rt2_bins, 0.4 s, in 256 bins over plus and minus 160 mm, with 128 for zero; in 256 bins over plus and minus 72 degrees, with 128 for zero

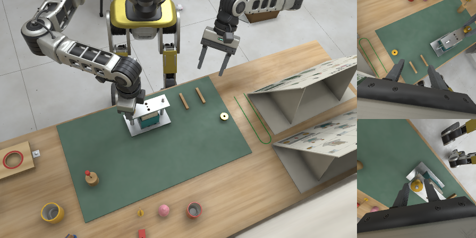R 494 -80 122, 0 0 -100, -97 26 0, 39. L 395 187 189, 46 -23 -86, -43 -90 1, 62. Base. Camera 949 -64 959, -44 14 -89, 12 99 10

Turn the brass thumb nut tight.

0 128 128 128 128 128 140 167 128 128 128 128 128 128 112 128 128 128
